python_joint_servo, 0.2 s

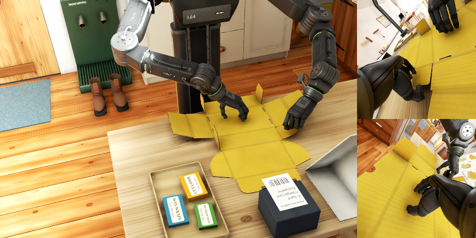R joints 71 30 -88 87 91 -47 -28, 520 -11 14, 0 1 -100, 21 98 1, 41, tips 14 15 103, 17 66 105, 4 71 105, -11 73 102, -24 74 91. L joints 66 34 -73 60 106 -49 -53, 640 158 16, 7 -12 -99, -46 87 -14, 18, tips 11 -17 92, 14 -59 91, 5 -37 62, -8 -34 55, -18 -33 50. Torso joints 670. Base. Camera 1597 -351 896, -78 11 -62, 19 98 -7
right.servo_j([1.241, 0.528, -1.538, 1.523, 1.582, -0.821, -0.481])
right.gripper.move(0.041)
right.move_thumb(0.014, 0.015, 0.103)
right.move_index(0.017, 0.066, 0.105)
right.move_middle(0.004, 0.071, 0.105)
right.move_ring(-0.011, 0.073, 0.102)
right.move_little(-0.024, 0.074, 0.091)
left.servo_j([1.145, 0.599, -1.277, 1.046, 1.851, -0.862, -0.932])
left.gripper.move(0.018)
left.move_thumb(0.011, -0.017, 0.092)
left.move_index(0.014, -0.059, 0.091)
left.move_middle(0.005, -0.037, 0.062)
left.move_ring(-0.008, -0.034, 0.055)
left.move_little(-0.018, -0.033, 0.050)
torso.move(0.670)
base.move(0.000, 0.000, 0.000)

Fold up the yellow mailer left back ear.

right.servo_j([1.231, 0.524, -1.544, 1.511, 1.579, -0.816, -0.491])
right.gripper.move(0.050)
right.move_thumb(0.013, 0.008, 0.104)
right.move_index(0.018, 0.071, 0.105)
left.servo_j([1.187, 0.603, -1.309, 1.087, 1.848, -0.860, -0.871])
left.gripper.move(0.014)
left.move_thumb(0.017, -0.022, 0.090)
left.move_middle(0.005, -0.037, 0.063)
left.move_ring(-0.008, -0.034, 0.056)
left.move_little(-0.017, -0.033, 0.049)
torso.move(0.669)
